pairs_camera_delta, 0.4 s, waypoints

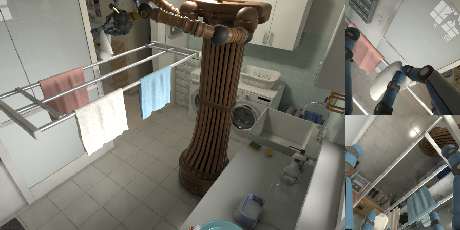R -321 -755 1565, 0 83 56, 79 35 -51, 195, tips 0 -110 179, 109 0 179, 0 109 179, -109 0 179. L -386 -500 1290, -87 17 47, -33 -89 -30, 0, tips 0 12 181, 116 0 177, 1 -6 180, -116 0 177. Camera 2177, 0 -83 -56

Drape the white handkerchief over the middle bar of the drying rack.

R: position x=-1 y=+0 z=+0 rotation rx=-0.1 ry=+0.0 rz=+0.0 | L: position x=-52 y=-17 z=+36 rotation rx=-0.4 ry=-0.4 rz=-0.1 thumb thumb_x=+0 thumb_y=-29 thumb_z=-19 index index_x=+1 index_y=+0 index_z=+0 middle middle_x=-2 middle_y=+37 middle_z=-29 ring ring_x=+0 ring_y=+0 ring_z=-1
